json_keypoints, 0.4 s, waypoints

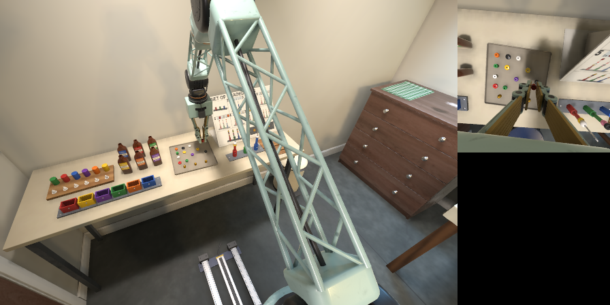R 936 -25 112, 2 0 -100, -4 -100 0, 14. Camera 57 178 803, 69 -28 -67, -38 -92 0
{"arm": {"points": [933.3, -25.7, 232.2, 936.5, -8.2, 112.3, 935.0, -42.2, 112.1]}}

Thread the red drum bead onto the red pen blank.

{"arm": {"points": [889.1, -99.9, 285.0, 890.0, -85.2, 164.9, 888.7, -115.1, 165.0]}}
